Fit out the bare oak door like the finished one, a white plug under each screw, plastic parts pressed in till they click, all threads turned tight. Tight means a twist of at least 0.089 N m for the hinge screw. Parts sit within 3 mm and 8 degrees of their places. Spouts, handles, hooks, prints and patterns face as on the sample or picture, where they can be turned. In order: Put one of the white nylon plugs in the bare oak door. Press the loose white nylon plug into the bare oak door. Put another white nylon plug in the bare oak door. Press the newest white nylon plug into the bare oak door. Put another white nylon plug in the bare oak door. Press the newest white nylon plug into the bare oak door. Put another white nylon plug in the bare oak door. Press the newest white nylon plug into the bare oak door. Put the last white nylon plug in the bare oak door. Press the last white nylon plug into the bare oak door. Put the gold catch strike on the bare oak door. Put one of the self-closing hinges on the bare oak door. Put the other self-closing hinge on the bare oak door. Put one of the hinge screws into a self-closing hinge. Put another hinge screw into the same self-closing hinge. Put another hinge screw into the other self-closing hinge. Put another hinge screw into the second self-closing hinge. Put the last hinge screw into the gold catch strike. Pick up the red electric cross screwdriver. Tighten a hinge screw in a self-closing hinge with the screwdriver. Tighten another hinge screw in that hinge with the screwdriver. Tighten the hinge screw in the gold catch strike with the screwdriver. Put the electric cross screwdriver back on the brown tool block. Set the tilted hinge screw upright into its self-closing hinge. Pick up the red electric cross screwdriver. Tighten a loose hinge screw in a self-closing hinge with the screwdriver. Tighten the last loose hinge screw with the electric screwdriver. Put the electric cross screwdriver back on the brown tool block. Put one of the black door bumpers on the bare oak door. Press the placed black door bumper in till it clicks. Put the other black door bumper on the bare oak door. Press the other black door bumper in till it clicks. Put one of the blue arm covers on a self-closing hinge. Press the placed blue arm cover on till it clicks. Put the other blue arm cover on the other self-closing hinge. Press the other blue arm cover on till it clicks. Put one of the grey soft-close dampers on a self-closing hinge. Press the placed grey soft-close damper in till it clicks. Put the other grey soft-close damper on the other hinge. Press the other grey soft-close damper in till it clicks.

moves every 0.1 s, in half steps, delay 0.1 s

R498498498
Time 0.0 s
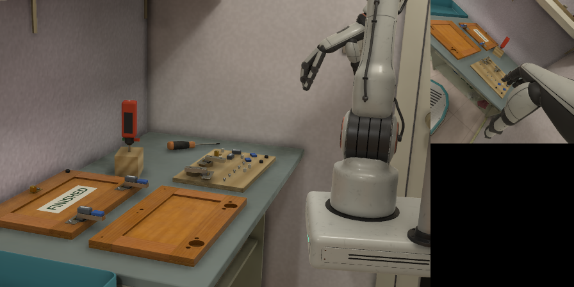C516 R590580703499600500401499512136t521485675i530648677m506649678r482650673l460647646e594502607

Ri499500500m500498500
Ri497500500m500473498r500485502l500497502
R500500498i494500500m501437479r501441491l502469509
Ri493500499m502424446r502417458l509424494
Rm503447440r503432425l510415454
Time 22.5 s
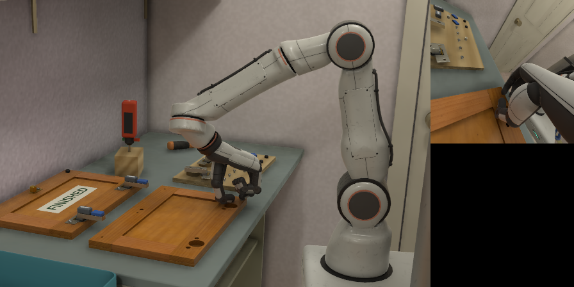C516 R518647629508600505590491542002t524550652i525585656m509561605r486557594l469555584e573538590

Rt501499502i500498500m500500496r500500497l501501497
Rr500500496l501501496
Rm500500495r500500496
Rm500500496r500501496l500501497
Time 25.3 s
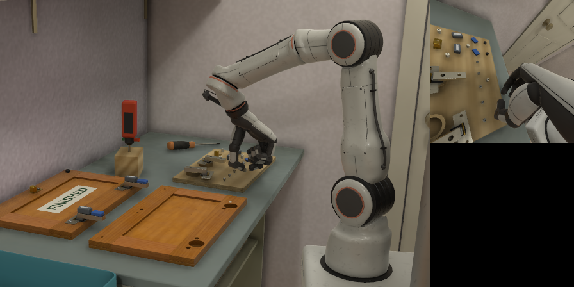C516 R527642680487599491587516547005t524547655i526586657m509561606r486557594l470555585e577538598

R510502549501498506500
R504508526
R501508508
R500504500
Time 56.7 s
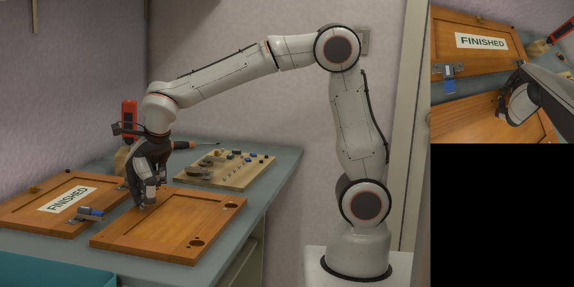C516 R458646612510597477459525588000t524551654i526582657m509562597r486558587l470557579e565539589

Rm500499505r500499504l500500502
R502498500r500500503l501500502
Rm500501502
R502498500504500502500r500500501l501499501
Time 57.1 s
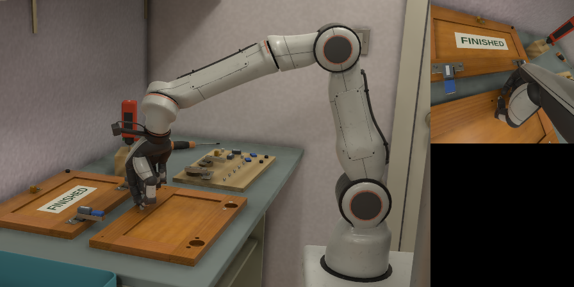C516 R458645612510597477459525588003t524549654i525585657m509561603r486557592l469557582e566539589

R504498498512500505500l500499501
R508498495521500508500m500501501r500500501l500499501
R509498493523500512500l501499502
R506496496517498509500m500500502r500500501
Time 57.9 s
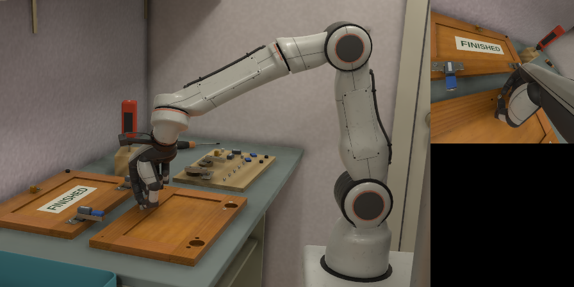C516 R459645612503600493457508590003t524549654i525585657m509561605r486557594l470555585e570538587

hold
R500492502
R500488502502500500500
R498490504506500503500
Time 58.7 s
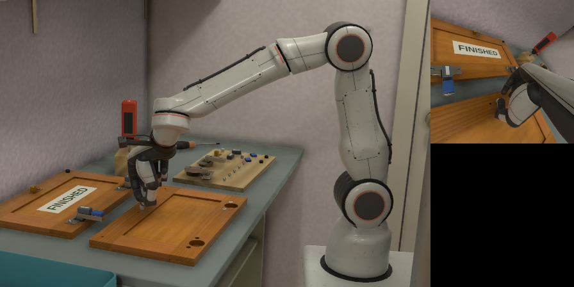C516 R457644615499600503457497590003t524549654i525585657m509561605r486557594l470555585e570538587

R493500507511500507500
R498502502
R502506502
R502506502
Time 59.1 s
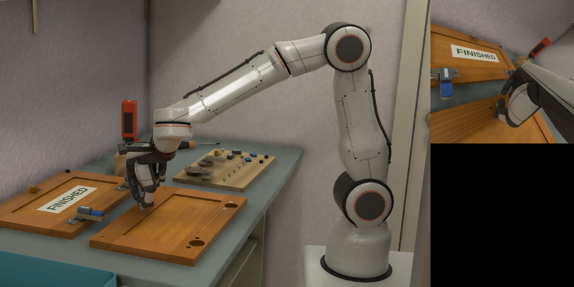C516 R455644616495599509457490590003t524549654i525585657m509561605r486557594l470555585e569539586

R502506502
R502508500
R502510500t500499501
R502512502
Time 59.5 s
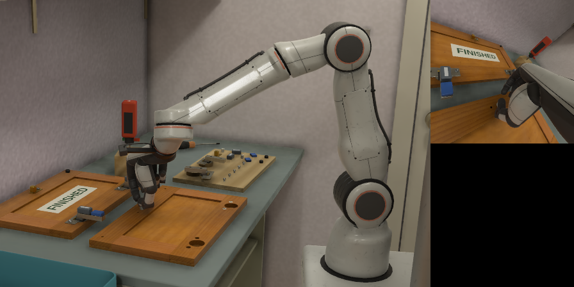C516 R455645616495599509457490590002t524550653i525585657m509561605r486557594l470555585e569539586

R502512502
R502512502t501498502
Rt501498503
hold
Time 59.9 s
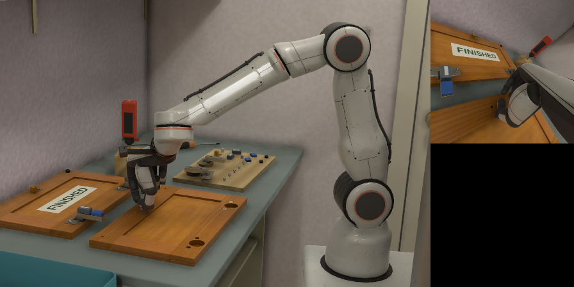C516 R455646616495599509457490590002t524550653i525585657m509561605r486557594l470555585e569539586

Rt501497503
hold
Rt501496503
R502516502
R502522502t500496504
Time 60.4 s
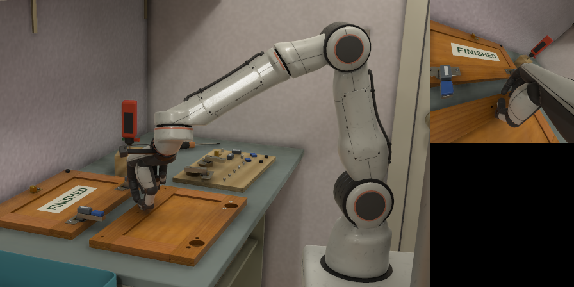C516 R455646616495599509457490590002t524550654i525585657m509561605r486557594l470555585e569539586

R502526502
R502530502t501495505
R502534502
R502532502
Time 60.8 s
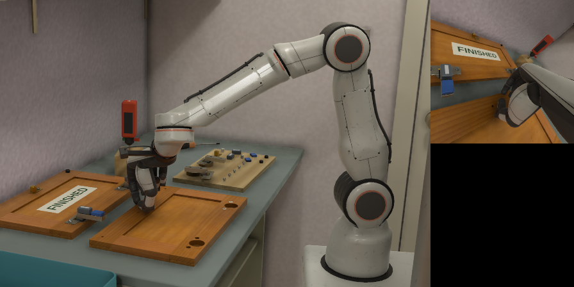C516 R455647616495599509457490590002t524550653i525585656m509561605r486557594l470555585e568539586

R502534502t502494505
Rt501498502i500498499m500500499r500500499l500500499
Rt501499501m500500496r500501496l500501497
Ri500498500m500500495r500500496l501500496
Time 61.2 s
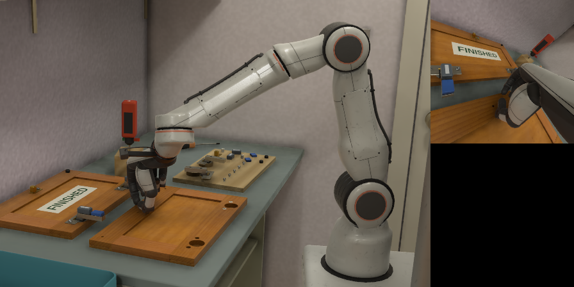C516 R455647616494600508457490590001t523550652i525584655m509561604r486557593l470555584e568539586

R502526504i500499501m500500496r500500496l501501496
R502510502m500500496r500501496
R504494502
R502484502m500501498l500501499
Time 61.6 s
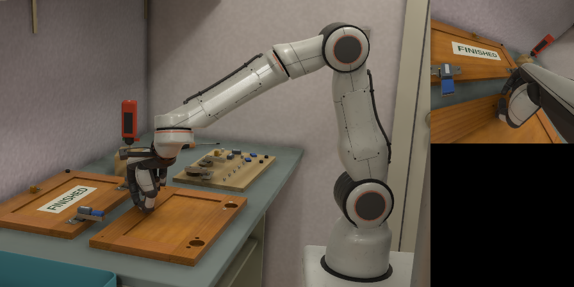C516 R455647616495600509457490590000t524551652i526583655m509562598r486558588l470556579e568539586

R502474500502500500500i500501500
R500468500t500498501i499502501m500500508r500499507l500499506
R502466502
R502480504m500499505r500499504l501498504
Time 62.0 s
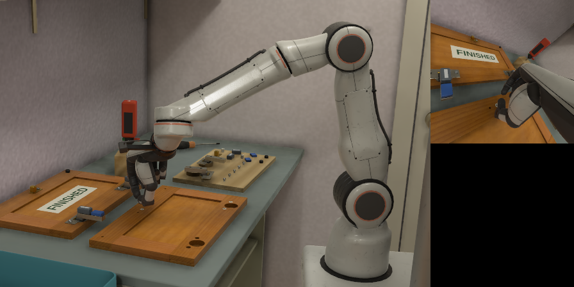C516 R455643616495599510457489590003t524549654i525584656m509562599r486558589l470557580e570538586

Rm499500502r500500501l500500501
hold
hold
R502486502m500501500
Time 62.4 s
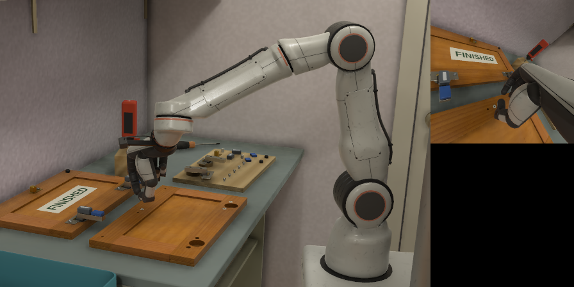C516 R456641616496599510457489590004t524548654i525585657m509561605r486557594l469556585e571538586

R504476504
R510478519498500500500
R517486539
R528492564496500498500
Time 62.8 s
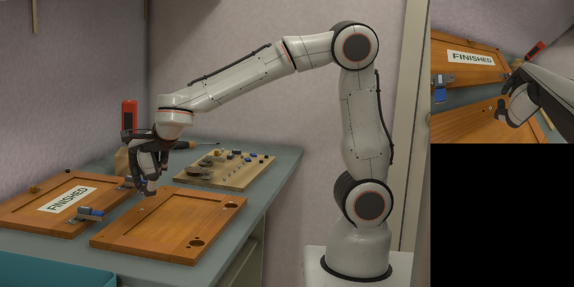C516 R457637619496600509457490590005t524548654i525586657m509562605r486557594l469556585e573538586

R537498585494500497500
R545500599
R545498601496500498500i501500500
R545496601496502498500
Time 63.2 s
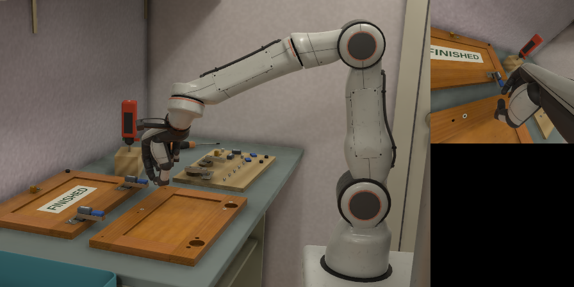C516 R463637635498600505457494590005t524548654i525586657m509562605r486557594l469556585e579537588

R545498601496502496500
R545500601496500496500i499500499
R547500602496500498500i499500500
R547498600496502498500
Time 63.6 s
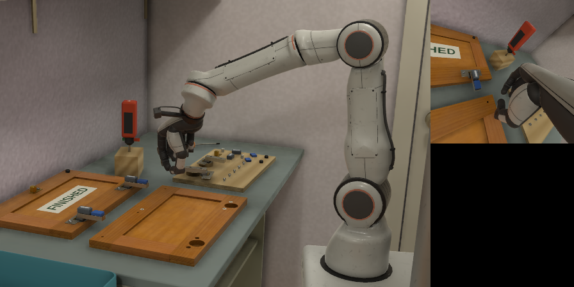C516 R473636656500600500457500590005t524548654i526586657m509562605r486557594l469556585e580537590

R545498601498502498500
R545498601498500496500
R545498603496500496500
R545500603496502496500
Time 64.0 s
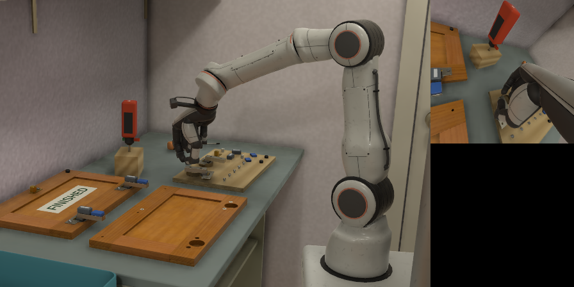C516 R483636680502600495457505590005t524548654i525586657m509562605r486557594l469556585e578537594

R545500603498502498500
R545498601498500498500
R545498599496500496500
R545500601496500496500
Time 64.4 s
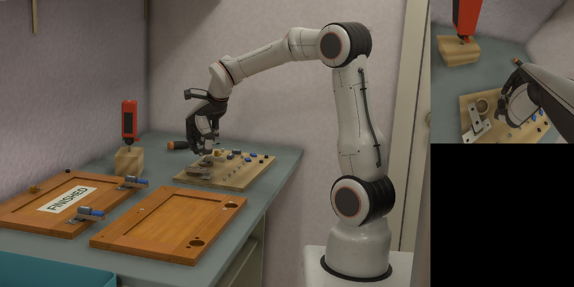C516 R493636702504599491457510590005t524548654i525586657m509562605r486557594l469556585e573539603

R545500601498502496500
R545498599498502498500
R544498597496500498500
R545498601496500496500
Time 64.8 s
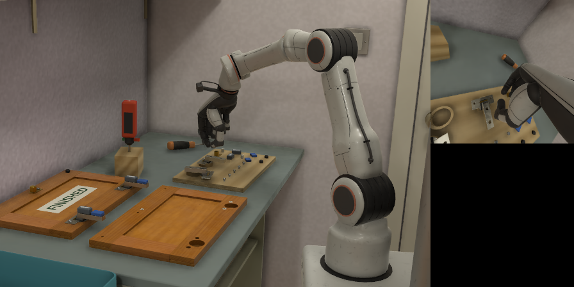C516 R502636724506599486457515589005t524548654i525586657m509562605r486557594l469556585e569544617

R542498597496500496500
R542498591498500498500
R537502581498500498500
R527512560
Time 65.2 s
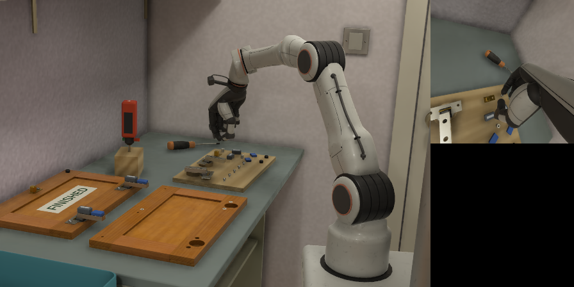C516 R511636744508598482457520588005t524548654i525586657m509562605r486557594l469556585e566553634

R517522537
R507526515502502500500
R502526502
R500516498
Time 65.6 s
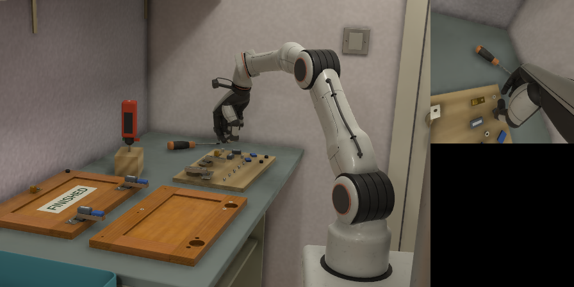C516 R514641752509598481458521588005t524548654i525586657m509562605r486557594l469556585e566560642

hold
hold
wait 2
R500498496
hold
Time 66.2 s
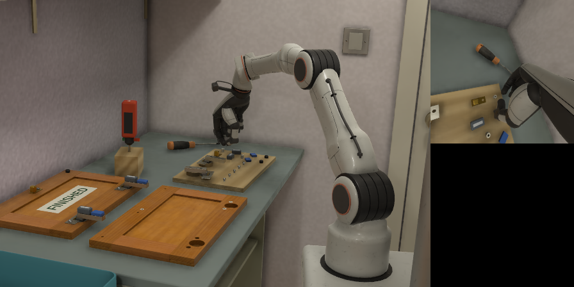C516 R514643752509598481458521588005t524548654i525586657m509562605r486557594l469556585e566560642

R500498496
hold
hold
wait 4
R494502495
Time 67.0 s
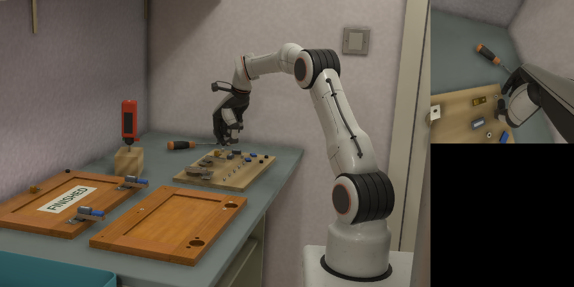C516 R514643751509598481458521588005t524548654i525586657m509562605r486557594l469556585e566559642

R487506489
R485512489
R491514493
R496510496
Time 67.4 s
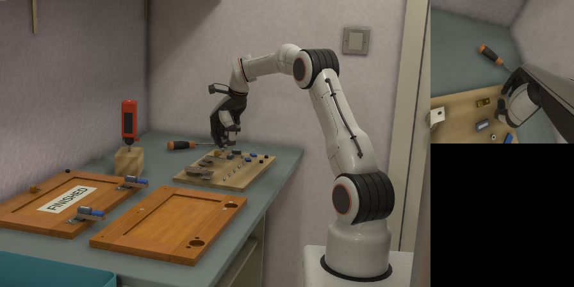C516 R512644750509598482458520588005t524548654i525586657m509562605r486557594l469556585e565559641

hold
R500496498
hold
Rt500503500i500497499
Rt500505500i500494500
Ri501495500
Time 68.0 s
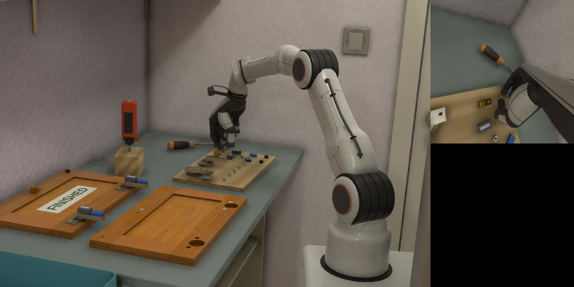C516 R511646750509598481458521588004t524548654i525586657m509562605r486557594l469556585e564559641

Rt500503500i501495500
Rt500503500i501494499
Rt500503500
Rt500503500i500495500
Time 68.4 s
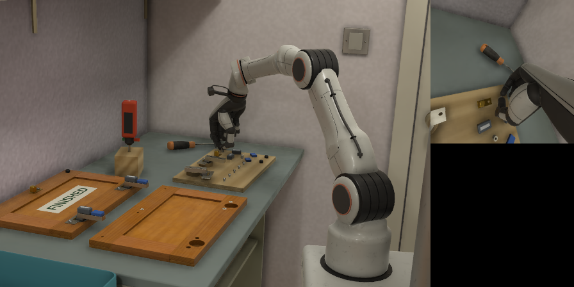C516 R511646750509598481458521588000t524553655i526579657m509562605r486557594l469556585e564559641

Rt501501499i500499499r500500499l501500499
Ri500498498m500500496r500501497l501500497
Rr500500496l501500496
Rt500504498i500497499m500500495r500500496l500500496
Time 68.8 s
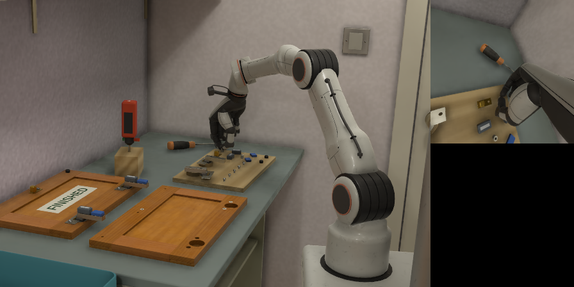C516 R511646750509598481458521588000t524553655i526578657m509562605r486557593l470556584e564559641

Rm500500496r500501496l500501497
Rm500500496l500501498
Rr499501498l500501498
hold
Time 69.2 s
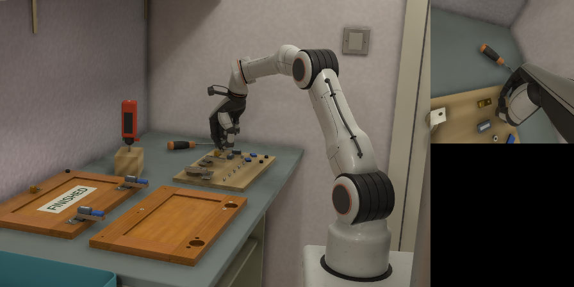C516 R511646750509598481458520588000t524553655i526577657m509562598r486558587l470557579e564559641

R500496498
R500492498
R500488498
R502482498
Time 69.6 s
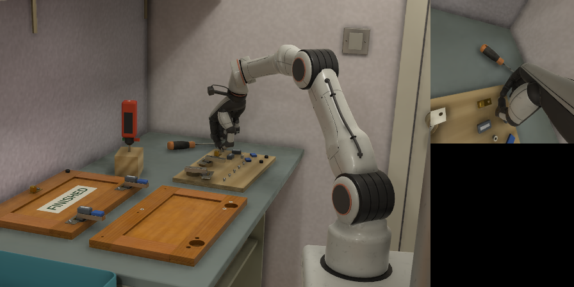C516 R511645750509598481458521588000t524553655i526577657m509562597r486558586l469557578e564559641

R502478498
R502466496
R499456494
R498458482
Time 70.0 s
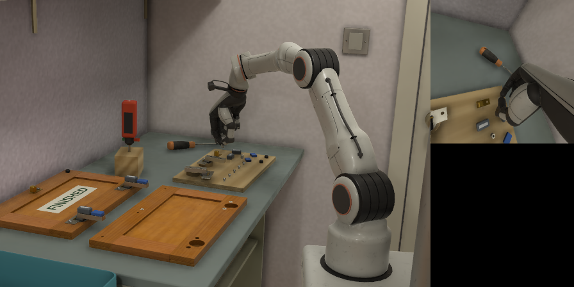C516 R511641750508598481458520588000t524553655i526577657m509562597r486558586l469557578e565559640

R497470466
R495484446502500500500
R494492430504500502500
R494496410504500504500
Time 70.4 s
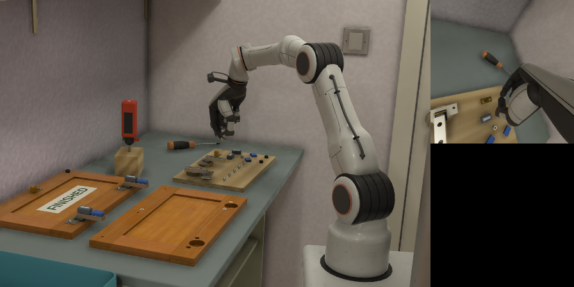C516 R510634743508598482458520589000t524553655i526577657m509562597r486558586l469557578e566553634

R493498396504500504500
R491498390506500501500
R490498386506498501500
R491498390504498502500
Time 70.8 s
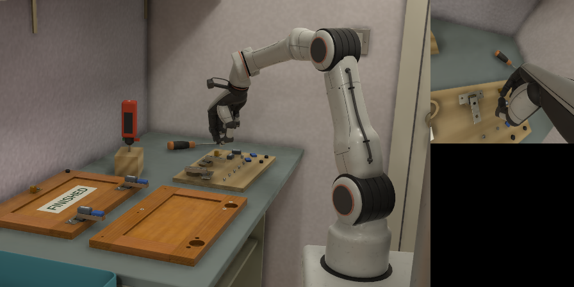C516 R508634722506599487458514590000t524553655i526577657m509562597r486558586l469557578e572543615

R491498390502500502500
R490498388502500502500
R490498386504500502500
R490500388504500502500
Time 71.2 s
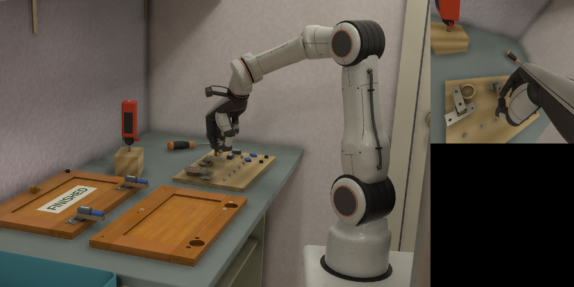C516 R506634699504600492457509590000t524553655i526577657m509562597r486558586l469557578e581537597

R489500389504500502500
R489498391502500502500
R489498389502500502500
R489498389502500502500
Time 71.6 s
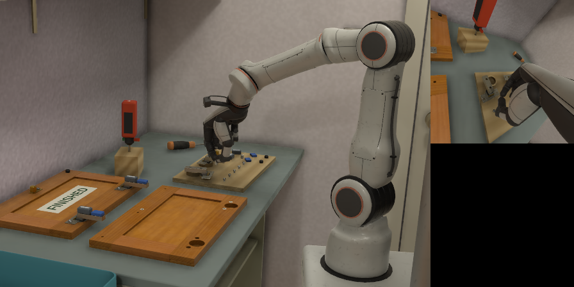C516 R505635675502600497458504591000t524553655i526577657m509562597r486558586l469557578e593537582

R489500389502500502500
R489500391502500502500
R489500389502498502500
R489498389502498502500
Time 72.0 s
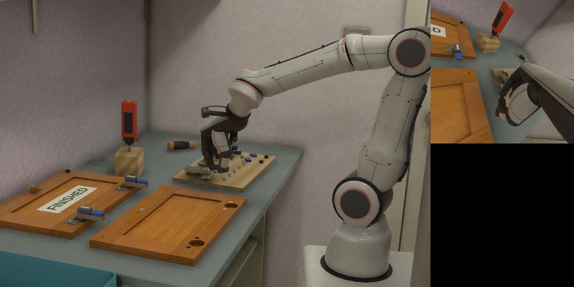C516 R503635654500600501458499591000t524553655i526577657m509562597r486558586l469557578e607539576

R489500391502500502500
R489500391502500502500
R487500389502500502500
R487500389500500500500
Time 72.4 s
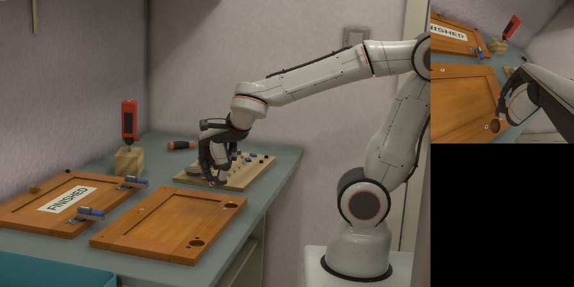C516 R501635628497600506458493590000t524553655i526577657m509562597r486558586l469557578e618542582

R486500387500500500500
R488500387502498500500
R489500389502498502500
R487500389502500502500
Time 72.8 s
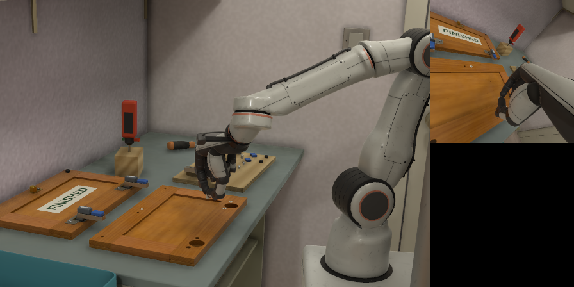C516 R499635604495599511458488590000t524553655i526577657m509562597r486558586l469557578e614541593

R487500391502500500500
R488500403500500500500
R491500414500500500500
R493504436
